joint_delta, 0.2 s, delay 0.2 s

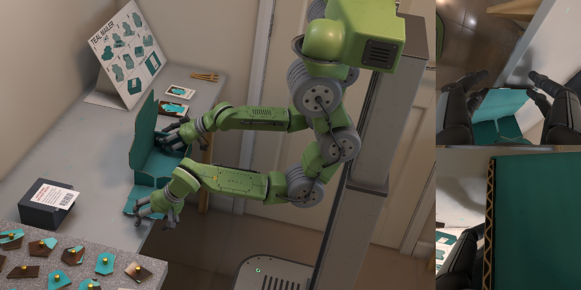R joints -22 -23 22 94 -9 -49 -49, 540 -84 32, 81 5 -58, -6 100 0, 4, tips 18 -12 147, 18 8 146, -18 9 146, -18 -11 146. L joints 18 -31 37 95 41 -92 -145, 452 260 11, 45 -9 -89, 81 45 37, 68, tips 18 42 146, 18 -43 147, -18 -43 146, -18 43 147. Torso joints 732. Base. Camera 62 1290 1135, 16 -78 -61, -96 -26 7

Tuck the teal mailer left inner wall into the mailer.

R499504477485455550518496t500515493i500482491m500480490r500521489 L604513544453690385541470t500488499i500518498m500517498r500483498 T499 B500500500
